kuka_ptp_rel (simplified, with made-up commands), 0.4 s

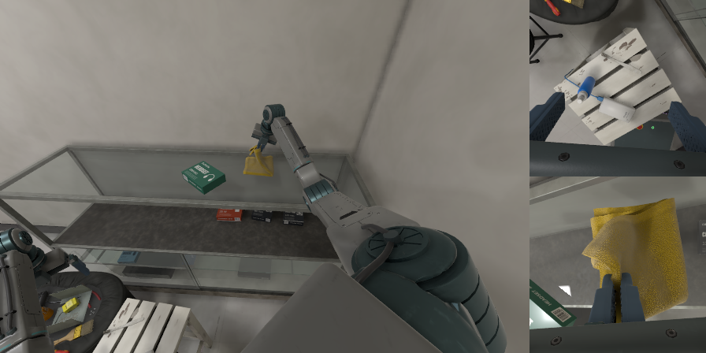R joints 47 37 71 34 -96 39, 723 -569 1159, 42 0 -91, -70 -64 -32, 6. L joints 44 0 63 0 -107 0, 724 239 991, 0 0 -100, 0 -100 0, 110. Torso joints 894. Camera 120 -60 1617, 58 -52 -62, -67 -75 0

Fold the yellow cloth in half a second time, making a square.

R: PTP_REL {A1 -2.54, A2 5.67, A3 4.78, A4 -0.09, A5 -3.90, A6 -0.98}
R: GRIP(0.0)
L: PTP_REL {A1 0.08, A2 0.00, A3 -0.22, A4 0.01, A5 0.11, A6 -0.01}
